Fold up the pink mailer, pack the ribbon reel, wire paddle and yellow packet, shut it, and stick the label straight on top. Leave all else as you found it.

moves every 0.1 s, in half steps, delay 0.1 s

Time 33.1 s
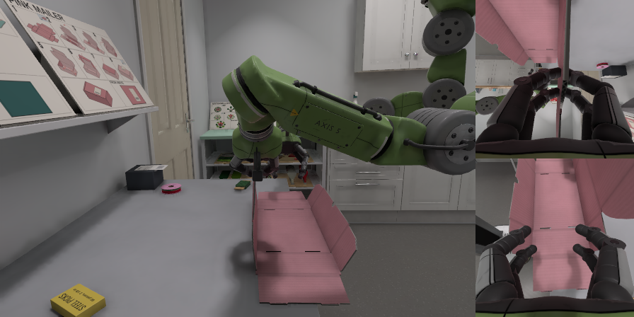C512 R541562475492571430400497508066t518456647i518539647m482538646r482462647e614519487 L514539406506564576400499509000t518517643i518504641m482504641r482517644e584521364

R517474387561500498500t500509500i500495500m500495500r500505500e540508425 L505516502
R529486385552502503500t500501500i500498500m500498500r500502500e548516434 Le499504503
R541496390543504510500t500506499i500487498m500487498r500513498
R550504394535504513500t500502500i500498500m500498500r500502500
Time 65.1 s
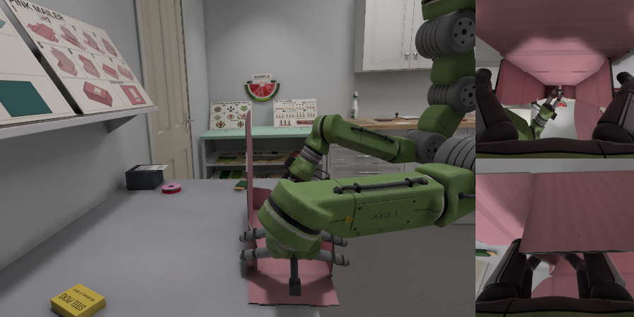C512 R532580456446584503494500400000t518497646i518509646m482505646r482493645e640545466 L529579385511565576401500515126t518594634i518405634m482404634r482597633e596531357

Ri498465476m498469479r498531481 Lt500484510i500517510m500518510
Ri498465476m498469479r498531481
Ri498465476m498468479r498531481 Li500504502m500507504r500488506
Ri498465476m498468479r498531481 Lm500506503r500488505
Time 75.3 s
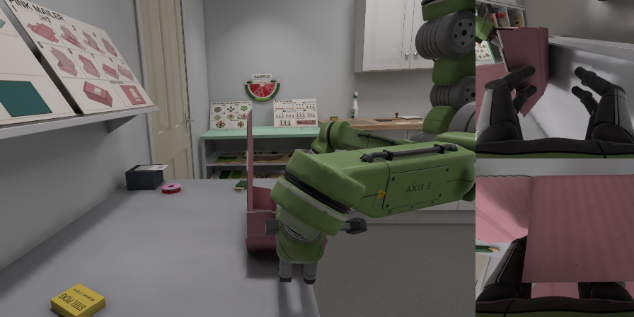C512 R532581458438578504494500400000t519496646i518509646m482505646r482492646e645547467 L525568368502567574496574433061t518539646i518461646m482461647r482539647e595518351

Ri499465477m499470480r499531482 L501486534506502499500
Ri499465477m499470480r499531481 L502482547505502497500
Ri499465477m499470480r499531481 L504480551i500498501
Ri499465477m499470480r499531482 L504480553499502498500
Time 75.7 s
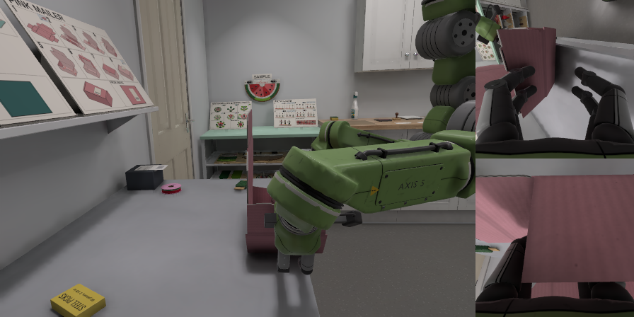C512 R532581457438578504494500400000t519496646i518509646m482505646r482492646e645547467 L526566374504564576496577436062t518539646i518461646m482461647r482539647e595517352

Ri499465477m499470481r499531482 L505482554
Ri499465477m499470480r499531481 L505488557499502498500i500497500
Rt500524485i500467479m500469479r500533479 L505494557501502497500i500497500
L504498560503502498500
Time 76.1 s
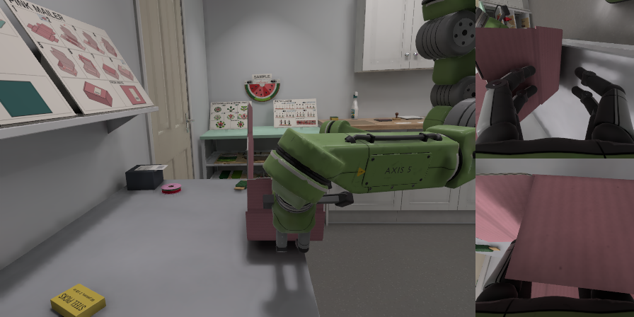C512 R532580458437578504494500400000t519496646i518508645m482505645r482492646e645547467 L526562384505564576496577436061t518539646i518462647m482462647r482539647e597517357

L505502562504500500500
R504522495 L506506563501500502500i500496500
L507510561490498503500m500498500
L509518557469492511500m500494501
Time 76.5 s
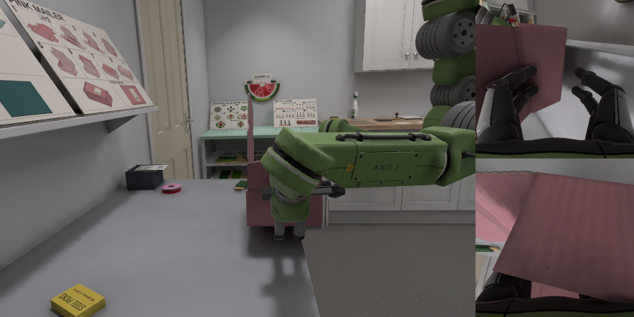C512 R531580458438578503494499400000t519495647i518508645m482504645r482491646e645546467 L527561394506562579496579438057t518539646i518465646m482465646r482539647e599519360

L512520553448484522500i500488501m500491501
L514528554437478531500i500485503m500489502
L516534557436478534500i500480504m500487503
R499502507500500500500 L498500508500500500500t500498500i500477505m500487503r500498500 B500500500
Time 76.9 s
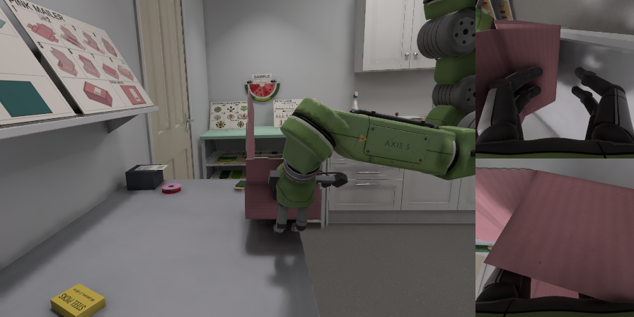C512 R532579458439579502496499400000t519494647i518507645m482502644r482488647e645546467 L527562397489578562494561421047t518539646i518476642m482469645r482539647e609523366

L496498505509506492500i500470505m500484502
Li500469504m500484501
Li500476501m500495500
R501504490502502503500 L505502509i500474501
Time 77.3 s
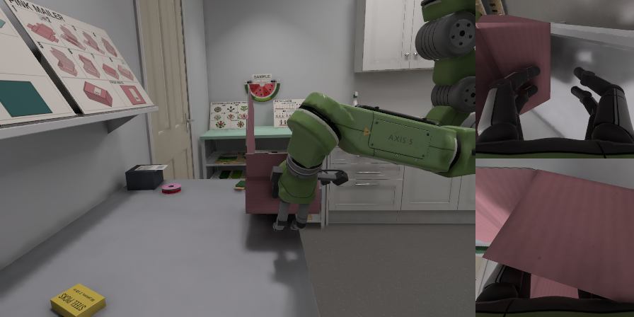C512 R532579461440580500496497400000t519494647i518507645m482502645r482488647e644546467 L526562397488579560494560420052t518537646i518469646m482462647r482537647e611523366

Li500473501m500496500
L503502510498498501500i500473500
R498506492 L499504503i500472500m500497500
R501508493502502503500 L500504491i500471500m500498500
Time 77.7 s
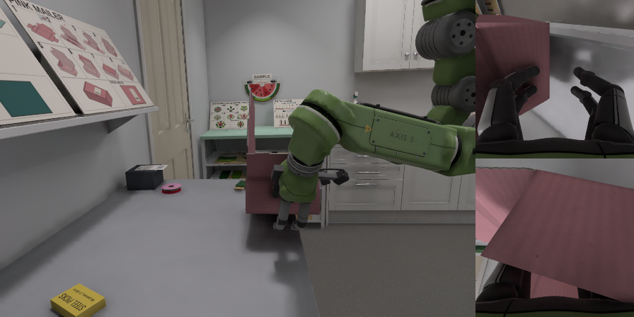C512 R532579461439579500496497400000t519494647i518507645m482502645r482488647e644546467 L527562397487580559494558419052t518537646i518468647m482461647r482537647e611523367

R501508493503504505500 L498506480502500499500i500471499
R502510495503504505500 L498508471503502498500m500503500
R502510496503504505500 L495510466504502495500m500504499
R502512499503504505500 L494510464506504494500i500486499m500504500
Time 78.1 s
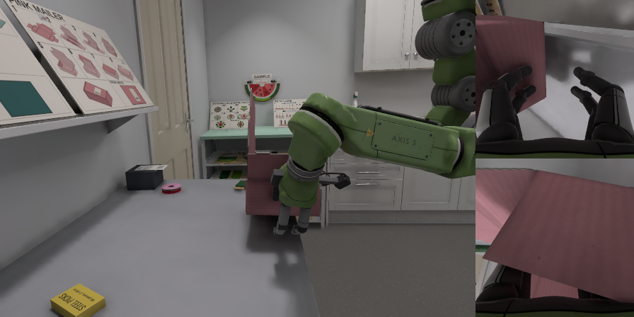C512 R532579460438579501495498400000t519494647i518507645m482502645r482488647e645546467 L526563393488579560493559420067t518537646i518454647m482459647r482537647e610523365

R503510501503502505500 L495512464506504494500i500493500
R503508501503502505500 L497510463507504496500i500501500
R503508501503502505500 L498510464505502497500i500506500
R502506503501502506500 L497508463504504495500i500510500
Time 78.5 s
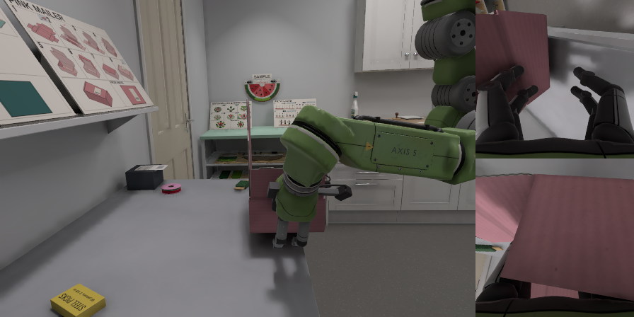C512 R532580461436577503494499400000t519495647i518508645m482503645r482490646e647547467 L525565386493577564493563423077t518537646i518444647m482463647r482537647e605522362

R503508505500502504500 L498510464506504494500i500510500
R503508505500502504500 L495510464506504494500i500510500
L496512465507504496500i500509500
L496510465505504497500i500508500
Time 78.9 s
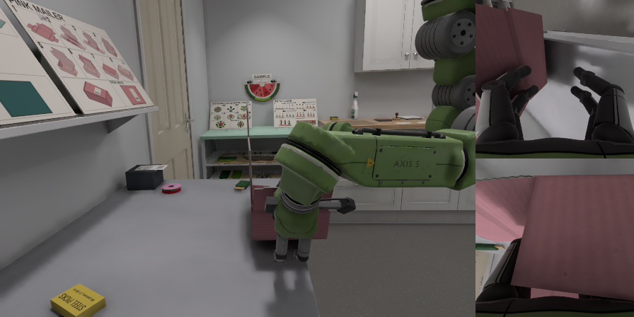C512 R532580461434575505492500400000t519495646i518508645m482503645r482490646e648547468 L525567378497574567494567426064t518537646i518456647m482463647r482537647e601520357

L498510464506504494500i500505500
L496508465504504495500
L497506474502502496500
Ri500467478m500470479r500534479 L500502488502502499500
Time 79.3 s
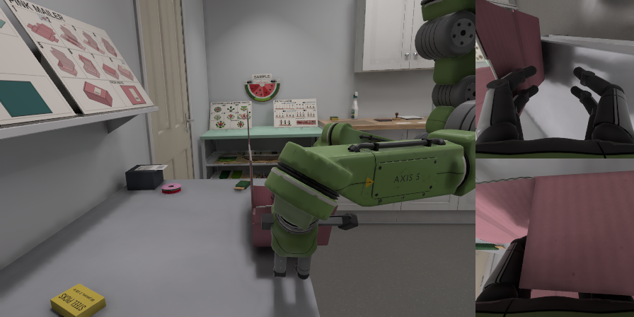C512 R532580461434575505492500400000t518496646i518508645m482503645r482490646e649547468 L524569371502571571494571429057t518537646i518463647m482464647r482537647e595517352

hold
hold
hold
hold
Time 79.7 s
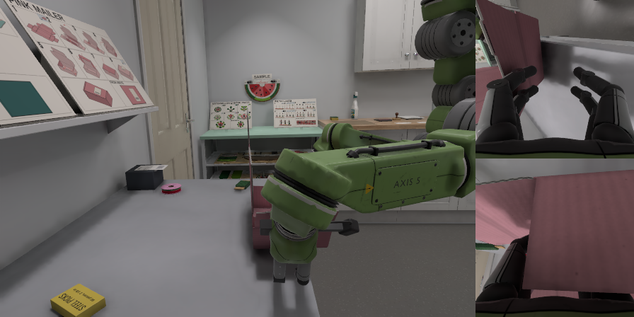C512 R532580461434575505492500400000t518496646i518508645m482503645r482490646e649547468 L524569369503570571493571430057t518537646i518464647m482464647r482537647e594517351

R502506503 L524502489497490499500
R503504505 L543502483497484499500
R503504505 L546498492502486499500
R503504505 L529490511509494500500
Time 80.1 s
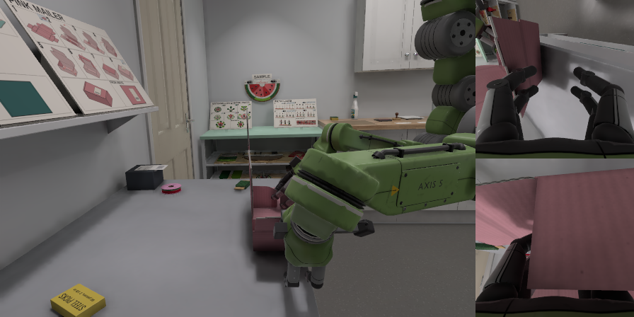C512 R532580461434575505492500400000t518496646i518508645m482503645r482490646e649547468 L529570367498571570499570429057t518537646i518464647m482464647r482537647e600519352

R503504505 L514484533513500499500
R503504505500502500500 L505478550512502498500
R502506503 L501474555508504498500
L502476552
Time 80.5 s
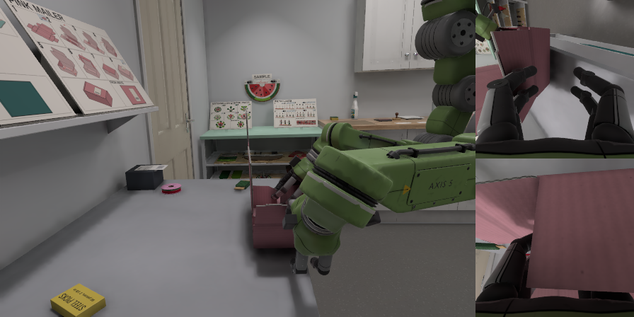C512 R532580462434575506492500400000t518496646i518508645m482502645r482490646e649547468 L531566374498565576500576435057t518537646i518464647m482464647r482537647e604519354

L503478549502502499500i500499500
L503484546
L502490531
Rt501524486i499466479m499470479r499534480 L501496513500502500500
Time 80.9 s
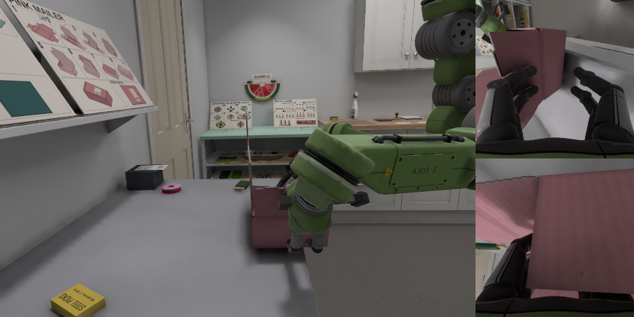C512 R532580462434575506492500400000t519496646i518508645m482502645r482490646e649547468 L531563384499565576500576435057t518537646i518464647m482464647r482537647e605519358

L501498502i500499499
Ri499466478m499470479r499534480
hold
R502510499 L501498506
R503516498i499465477m499470479r499534480 L499496514
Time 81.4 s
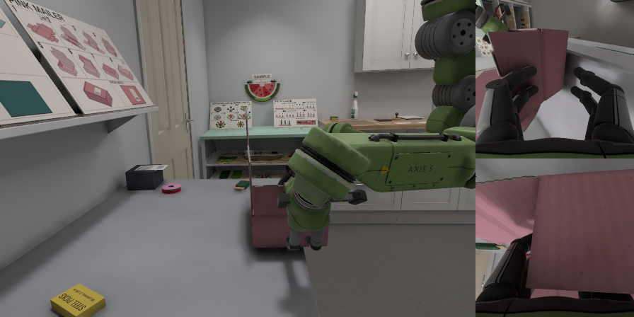C512 R532580462434575506492500400000t519496646i518508646m482502645r482490646e649547468 L531562384500564576499576436057t518537646i518464646m482464647r482537647e605518358

R503516498 L499494531
Ri499466478m499471479r499534480 L500494544501502497500i500499501
L503498554503502498500
Rt501523486i499466478m499471480r499534480 L500500557506500499500
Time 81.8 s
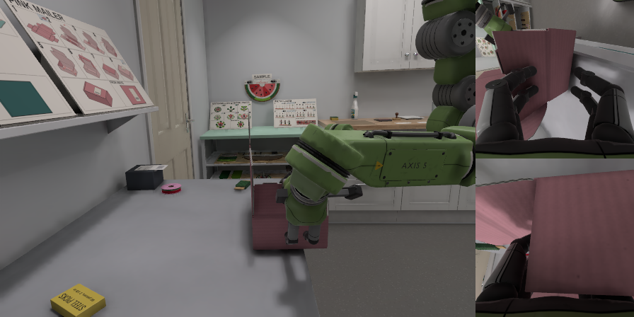C512 R532581461433574506491500400000t519496646i518508646m482502644r482490646e649547468 L531562389501564577499577436057t518537646i518464646m482464647r482537647e605519360

Ri499466477m499471480r499534480 L503504558503500501500
Ri499466477m499471480r499534480 L503506554497500502500
Ri499466477m499471480r499534480 L502506536m500498500
Ri499466477m499471480r499534480
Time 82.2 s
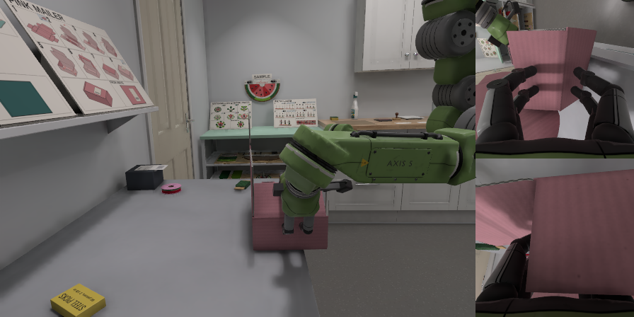C512 R532581461433574506491500400000t519496646i518508645m482502644r482490646e649547468 L531562400501563577499577437057t518537646i518464647m482465647r482537647e606520364

Ri499466477m499471480r499534480
Ri499466477m499472480r499534480 L501500502i500498500
Ri499465477m499472480r499534480 L502500503494498501500m500501500
Ri499465477m499471480r499533480 L503504514475490509500
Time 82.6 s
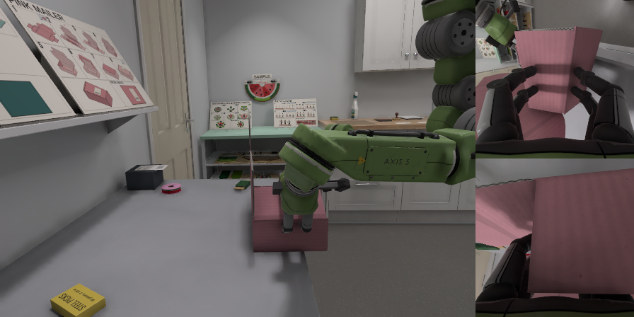C512 R532581461433574506491500400000t519496646i518508645m482502644r482490646e649547468 L531563402501564577499577436057t518537646i518464647m482463647r482537647e607521364

Ri499465477m499471480r498533480 L506508522454482519500
Ri499465477m499471481r498533481 L509514525441478529500
Ri499465477m498471481r498533481 L508514523442480531500
Ri499465477m498471481r498533481 L506510515462486522500
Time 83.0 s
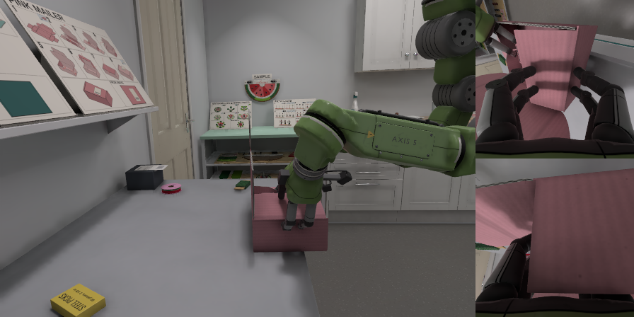C512 R532581461433574506491500400000t519496646i518508645m482503644r482490646e649547468 L531565404486581557499557418058t518537646i518463646m482464647r482537647e617523369

Ri498465476m498471480r498533480 Li500500501
Ri498465477m498471480r498533481 L499504503497498502500i500501500m500502499r500498499
Ri498465476m498471480r498533480 Lt500495500i500507500m500507499r500493499
Ri498465476m498471480r498533480 Lt500493500i500510499m500509499r500491499
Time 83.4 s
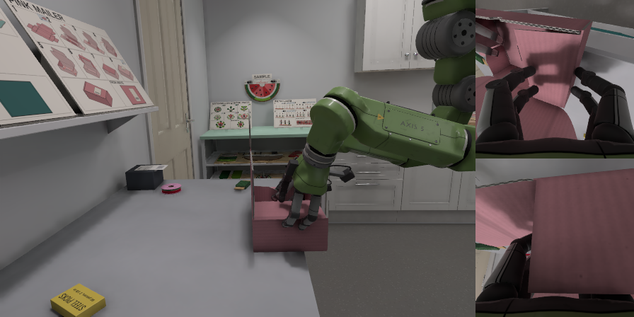C512 R532581461433574506491500400000t519496646i518508645m482503644r482490646e649547468 L532566405475588541499542409060t518538646i518462647m482464647r482536647e623525371

Ri498465476m498471480r498533481 L499506503496502498500t500493499m500508499r500492499
Ri498465476m498471480r498533481 L496518505477508479500t500493499r500493499
Ri498465476m498471480r498533481 L492530509455514461500
Rt501523487i498465476m498471480r498533481 L493532511447510468500t500493500i500508499m500505500r500493500
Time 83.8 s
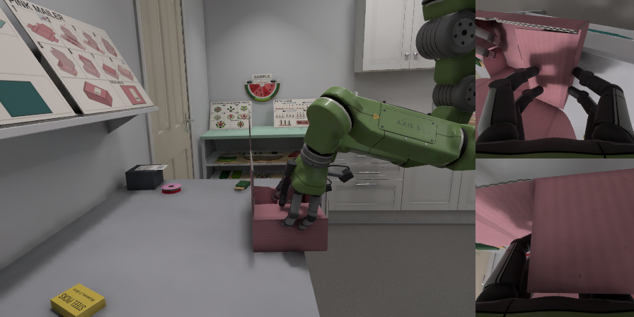C512 R532581461433574506491500400000t519496646i518508645m482503644r482490646e649547468 L532567405480591536499537407050t518534646i518468646m482473645r482530646e619524372

Ri498465476m498471480r498533481 L498532508451504486500i500508499r500492500
Ri498465476m498472481r498533481 L502528503462502498500t500494499i500508498m500506499r500489498
Ri498465476m498471481r498533481 L503530501470502501500t500496499i500503499m500503499r500491498
Ri498465475m498471480r498533481 L502530499477500499500i500502500m500503499r500491498
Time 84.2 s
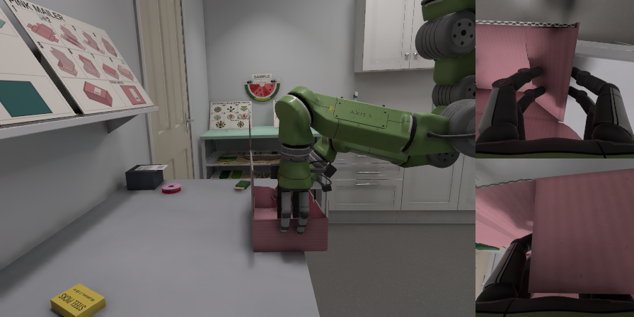C512 R532581461433574506491500400000t519496646i518508645m482503644r482490646e649547468 L531572405494600506498505400038t518529646i518475645m482477645r482528646e607519379

Ri498465475m498471480r498533481 L502528499483500498500t500497500i500502501m500503500r500491499
Ri498465475m498471480r498533481 L501522497490500499500t500497500i500506499m500504500
Ri498465475m498471481r498533481 L502518495t500497499i500507498m500505499r500491498
Ri498465475m498472481r498533481 L502516495500500500500t500496499i500507498m500506499r500491498
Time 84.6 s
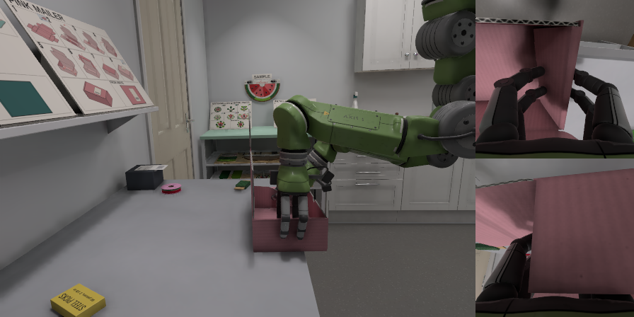C512 R532581461433574506491500400000t519496647i518508645m482503644r482490646e649547468 L530577404494600493498493400032t518525645i518478645m482480644r482524645e606519382

Ri498465475m498471481r498533481 L501514493503500498500t500490498i500511497m500511497r500485496
Ri498465475m498471480r498533481 L501510493504500500500i500511497m500511497r500485496
Ri498464475m498471480r498533481 L501508493504500500500t500491498i500511497m500511497r500484496
Ri498464475m498471481r498533481 L500508491504500500500t500492498i500513496m500513496r500484496
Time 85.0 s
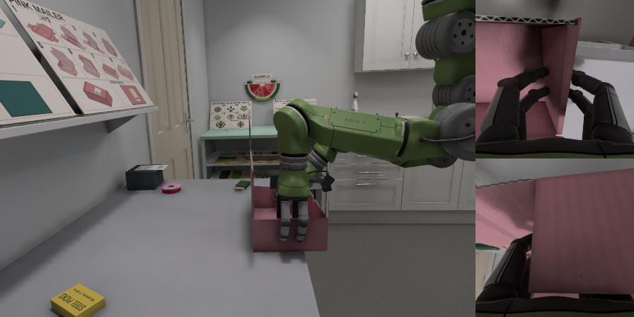C512 R532581461433574506491500400000t519496647i518508645m482503644r482490646e649547468 L530578403494600495498495400020t518520644i518483643m482484643r482519644e607520381

Ri498464475m498471481r498533481 L500508488505500497500t500492497i500515495m500516495r500484495
Ri498464475m498471481r498532482 L500506488505500497500t500492497i500516494m500517494r500484494
Ri498464475m498471481r498532482 L499506489503500498500t500491497i500518493m500519493r500483494
Rt502523487i498464475m498471481r498532482 L499506489i500520492m500521491r500483493
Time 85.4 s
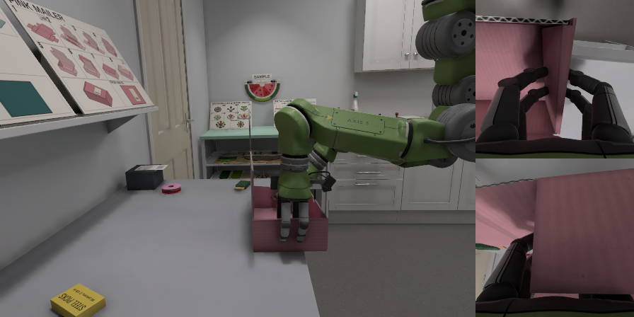C512 R532581462433574506491500400000t519496647i518508645m482503644r482490646e649547468 L530578402494600499498499400018t518517644i518483644m482484644r482516644e607521380

Ri498464475m498471481r498532482 L500504491t500491497i500521491m500522491r500482493
Ri498464475m498471481r498532482 Lt500490496i500522490m500524489r500481492
Ri498464475m498471481r498532482 Li500523489m500525488r500480491
Ri498464475m498471481r498532482 Lt500489495i500524489m500526488r500479491
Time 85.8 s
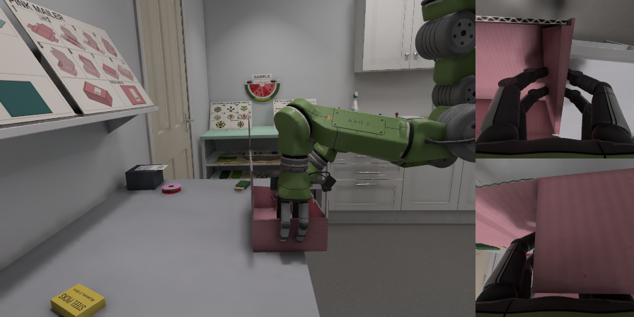C512 R532581462433574506491500400000t519496647i518508645m482503644r482490646e649547468 L530578402494600500498500400017t518516644i518483644m482484644r482516644e607521380

Ri498464474m498471480r498532481 Lt500488495i500525488m500527487r500478490
Ri498464474m498471480r498532481 L501502493t500487494i500526487m500527486r500477489
Ri498464474m498472481r498532481 Lm500526487r500476489
Ri498464474m498472481r497532481 Lt500488495i500518490m500521489r500478489
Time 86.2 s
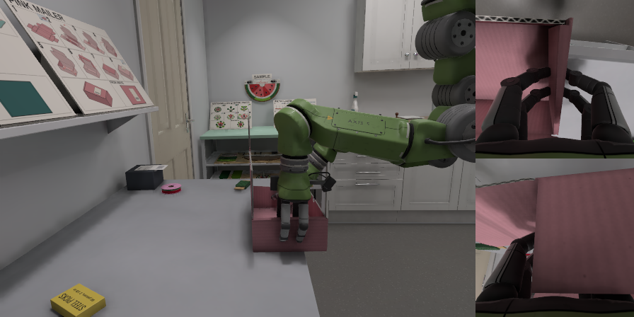C512 R532581461433574506491500400000t519496647i518508645m482503644r482490646e649547468 L530578401494600499499499400006t518513643i518491642m482491642r482512643e607521379

Ri498464474m498471481r497532482 L501498497i500517491r500479490
Ri498464474m498471481r497532482
Ri498464474m498472481r497532482 Lt500490495
Ri498464474m498472481r497532482 Lm500521488
Ri498464474m498472481r497532482
Ri498464474m498471481r497532482 Lt500492497i500513494m500516492r500484493
Ri498464474m498471481r497532482 Lt500497499i500505498m500506498r500494498
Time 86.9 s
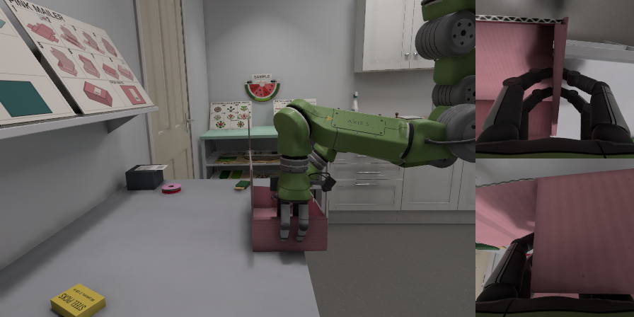C512 R532581461433574506491500400000t519496647i518508645m482503644r482490646e649547468 L530578401494600499499499400004t518512643i518492642m482491642r482511642e607521379

Ri498464474m498472481r497532482 L500500500t500501500i500499500m500499500r500501500
Ri498464473m498472481r497532482 L501502502t500501500r500501500
Ri498464473m498472481r497532482 L501502502501500502500t500502500i500499500m500499500r500502500
Ri498464473m498471481r497532482e503500501 L505496502502502515500t500502500i500498500m500498500r500502500e533524493
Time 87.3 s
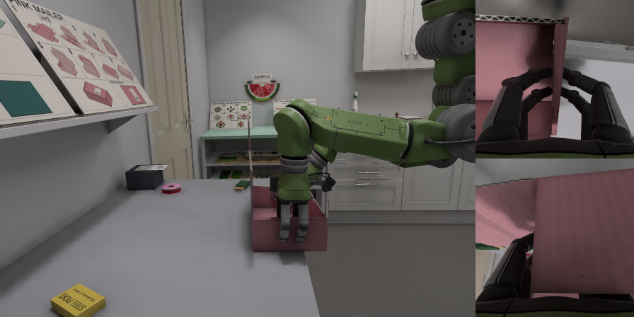C512 R532581461433574506491500400000t519496647i518508645m482503644r482490646e649547468 L530579401494600499499499400008t518514643i518490642m482489642r482513643e607521379

Ri498464473m498471481r497532482 L507488501502502531500t500504500i500496500m500497500r500503500
Ri498464473m498472481r497532482 L510482501501500538500i500497500m500497500r500503500
Ri498464473m498472481r497532482 L509480500500498541500t500501500i500497500m500497500
Ri498464473m498471481r497532482 L509482500500500541500t500504502i500493502m500493502r500505502
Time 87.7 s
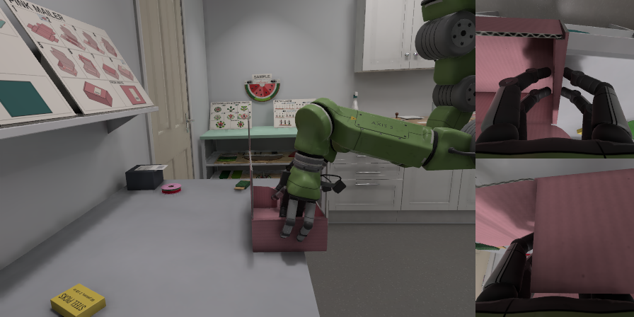C512 R532581461433574506491500400000t519495647i518508645m482503644r482490646e649547468 L531576401474597500498500400015t518517643i518486642m482486643r482516643e617526377

Ri498464473m498471481r497532482 L507484501500500541500t500505502i500492503m500492503r500506502
Ri498464473m498472481r497532482 L507484501502500540500t500506502i500492503m500492503r500506502
Ri498464473m497472481r497532482 L507484501502500540500t500504502i500494502m500494502r500505502
Ri498463473m497472481r497532482 L509484500500500541500
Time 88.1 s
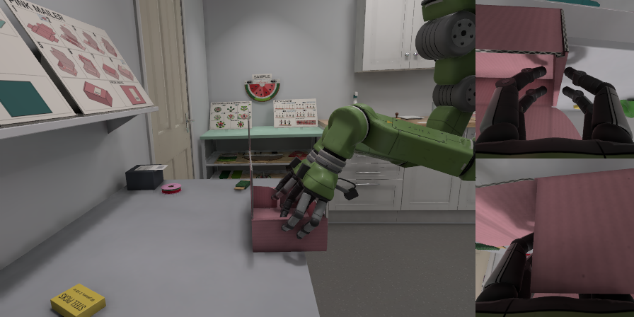C512 R532581461433574506491500400000t519495647i518508645m482503644r482490646e649547468 L531572401448585501499500400029t518523645i518478645m482478645r482522645e632532373

Ri498463473m497472481r497532482 L507484501500500541500i500498501
Ri498463473m497472481r497532482 L507484501500500541500t500501500
Ri498463473m497472481r497532482 L506484499500500537500
Ri498463473m497472481r497532482 L505490502500500525500
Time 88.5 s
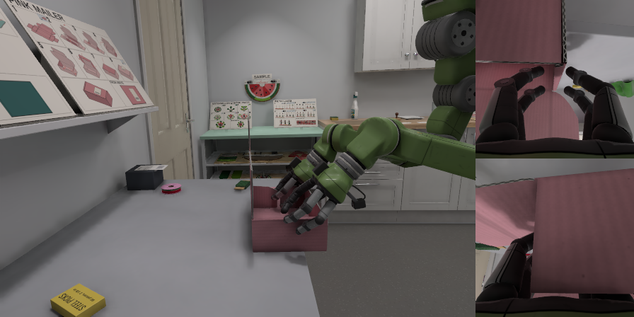C512 R532581461433574506491500400000t519495647i518508645m482503644r482490646e649547468 L532568401426567501498500400033t518525647i518475646m482476646r482524646e645536367

Ri498463472m497472481r497532482
Ri498463472m497472481r497532482
Ri498463472m497472481r497532482
Ri498463472m497472481r497531482
Ri498463472m497472481r497531482
Ri498463472m497472481r497531482 Lt500495500i500505500m500504500r500495500
Ri498463472m497472481r497531482 L500500500
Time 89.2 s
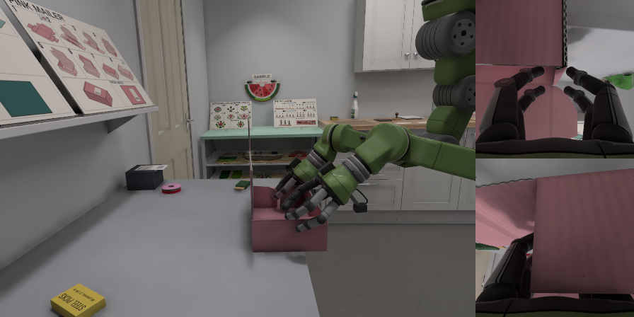C512 R532581461433574506491500400000t519495647i518508645m482503644r482490646e649547468 L532567401421561501499500400034t518525646i518475646m482476646r482524646e650537365

Ri498463472m497472481r497531482 Lt500495500i500505500r500495500
Ri498463472m497472481r497531482 Lt500495500i500505500m500504500r500495500
Ri498463472m497472481r497531482 Lt500495500i500505500m500504500r500495500
Ri498463472m497472481r497531482 Lt500495500i500505500r500495500
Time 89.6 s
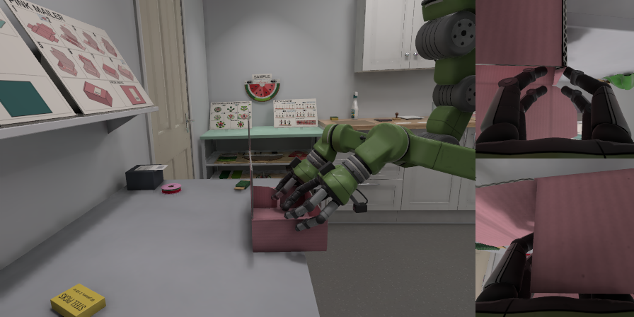C512 R532581461433574506491500400000t519495647i518508645m482503644r482490646e649547468 L532567401421561501499500400022t518519646i518481646m482480646r482519647e650537365

Ri498463472m497472481r497531483 Lt500495500i500505500m500504500r500495500
Ri498463472m497472481r497531483 Lt500495500i500505500m500504500r500495500
Ri498463472m497472482r497531483 Lt500501500i500505500r500495500
Ri498463472m497472482r497531483 Lt500501500i500505500m500504501r500495500
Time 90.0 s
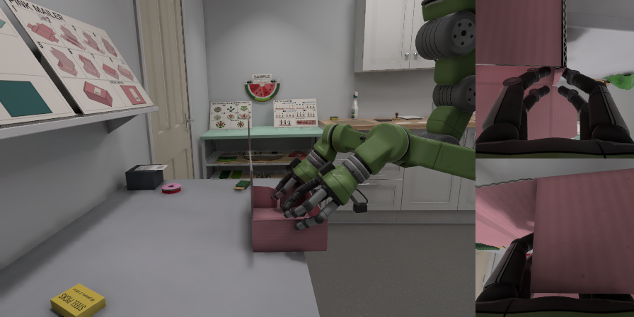C512 R532581461433574506491500400000t519495647i518508645m482503644r482490646e649547468 L532567401421561501499500400011t518514647i518487647m482485646r482513647e650537365

Ri498463472m497472482r497531483 Li500505500m500504501r500495500
Ri498463472m497472482r497531483 Li500505500m500504500r500495500
Ri498463472m497472482r497531483 Li500500499m500506500r500495500
Ri498463472m497472482r497531483 Lm500506500
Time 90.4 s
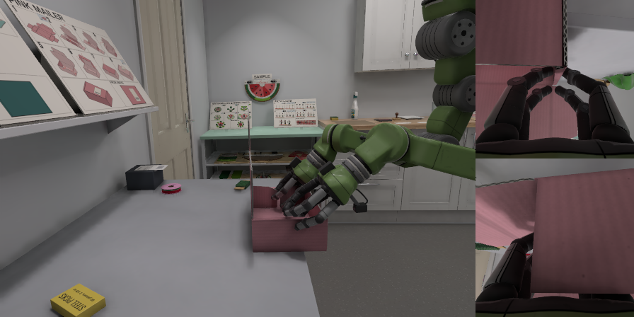C512 R532581461433574506491500400000t519495647i518508645m482503644r482490646e649547468 L532567401421561501499500400008t518515647i518491647m482489647r482507647e650537365

Ri498463472m497472482r497531483 Lm500505500
Ri498463472m497472482r497531483 Lt500495498i500507498m500505497r500495497
Ri498463472m497472482r497531483 Lt500490496i500515494m500512493r500487493
Ri498463472m497472482r497531483 Lt500486494i500521491m500518490r500480489
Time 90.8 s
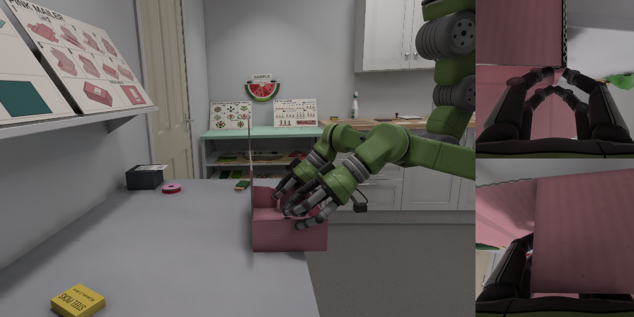C512 R532581461433574506491500400000t519495647i518508645m482503644r482490646e649547468 L532567401421561501499500400007t518514646i518491646m482493647r482505647e650537365

Ri498463472m497472482r497531483 Lt500486494i500521490m500519490r500480489
Ri498463471m497472481r497531483 L500500500i500520490r500481490
Ri498463471m497472481r497531483
Ri498463471m497472482r497531483 L500502500
Ri498463471m497472482r497531483 L500504500
Ri498463471m497472482r497531483 L500510500
Ri498463471m497472482r497531483 L500516500
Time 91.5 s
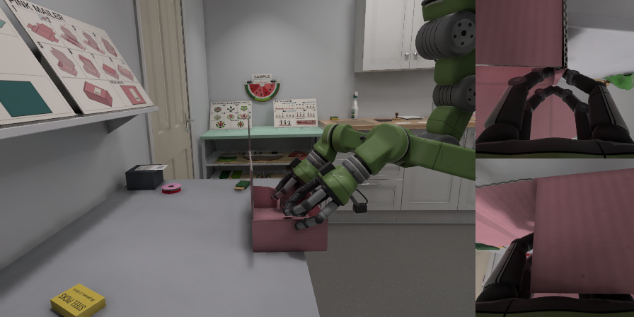C512 R532581461433574506491500400000t519495647i518508645m482503644r482490646e649547468 L532567401421561501499500400004t518513646i518493646m482493646r482504646e650537365

Ri498463471m497472482r497531483 L500524500
Ri498463471m497472481r497531483 L500532500
Ri498463471m497472481r497531483 L501538497
Ri498463471m497472481r497531483 L499538498
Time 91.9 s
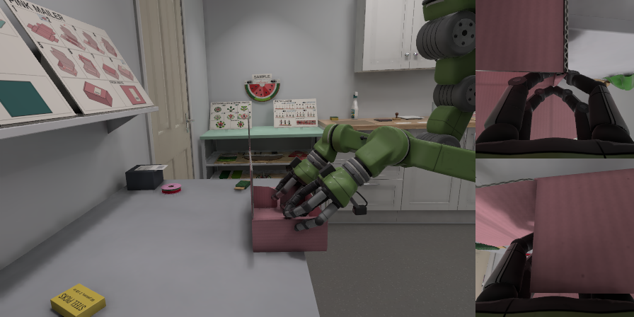C512 R532581461433574506491500400000t519495647i518508645m482503644r482490646e649547468 L532569401420560501499500400004t517513646i518493645m482493646r482504646e650537365

Ri498463471m497472482r497531483
Ri498463471m497472482r497531483 L501534497
Ri498463471m497472482r497531483
Ri498463471m497472482r497531483
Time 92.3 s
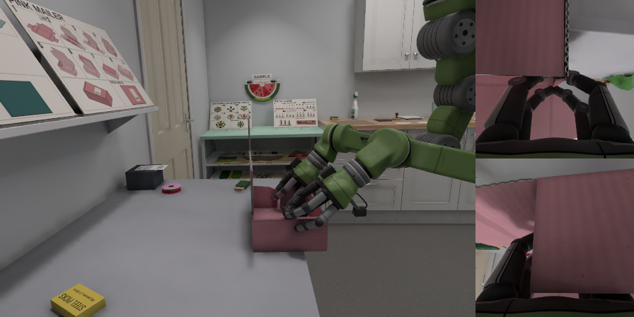C512 R532581461433574506491500400000t519495647i518508645m482503644r482490646e648547468 L532569401420560501499500400004t517513646i518494645m482493646r482504646e650537365

R502510503t501512494i498479488m498485492r498517493 L501532497t501480491i500527485m500526484r500474484
R502504508t500499500i500499500m500499500r500501500 L501530497t501478489i500529482m500529482r500471481
R501498511499498494500i500501500m500501500r500499500 L501526497i500530482
R502492515499498487500t500499500i500501500m500501500r500499500 L501522497m500529482
